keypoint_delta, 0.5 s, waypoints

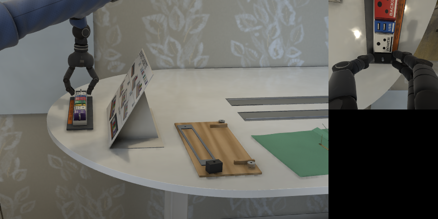R -359 625 2066, -5 100 0, -99 -5 -15, 50, tips 0 -37 176, 15 35 178, -15 36 178. Base. Camera 1728, 1 32 95, 100 -2 0

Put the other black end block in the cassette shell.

R516428463513496519503503526t500499500i500501500m500500500 B500500499
